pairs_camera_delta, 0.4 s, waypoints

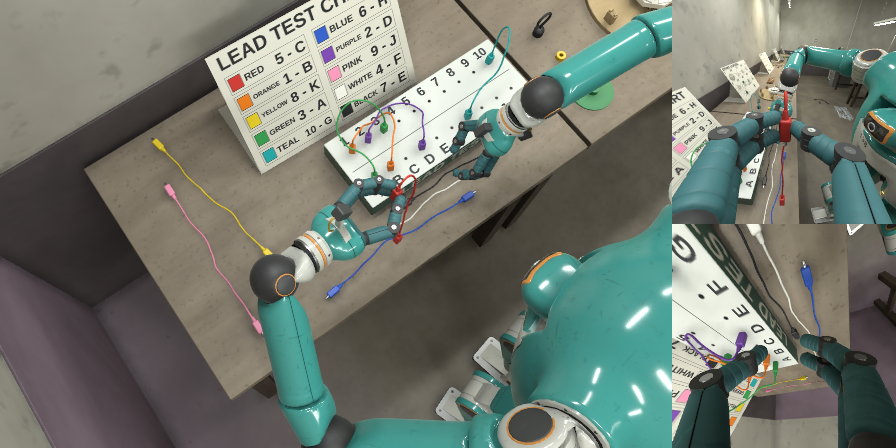R 249 -129 1332, -46 38 80, 22 92 -31, 35, tips 0 -27 145, 12 26 147, -12 26 147. L 88 -45 1049, 76 -53 38, 64 73 -25, 9, tips 0 15 145, 12 -11 146, -12 -11 146. Base. Camera 1351, 0 -32 -95

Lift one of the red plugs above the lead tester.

R: position x=+6 y=+9 z=+8 rotation rx=+0.3 ry=+0.2 rz=-6.3 grip=+1 thumb thumb_x=+0 thumb_y=+0 thumb_z=+0 index index_x=+0 index_y=+0 index_z=+0 middle middle_x=+0 middle_y=+0 middle_z=+0 | L: position x=+35 y=-65 z=+21 rotation rx=+1.3 ry=+1.2 rz=-1.1 grip=-9 thumb thumb_x=+0 thumb_y=-14 thumb_z=-6 index index_x=+0 index_y=+11 index_z=-5 middle middle_x=+0 middle_y=+10 middle_z=-4 | base forward=+0 left=+0 turn_left=+0.0
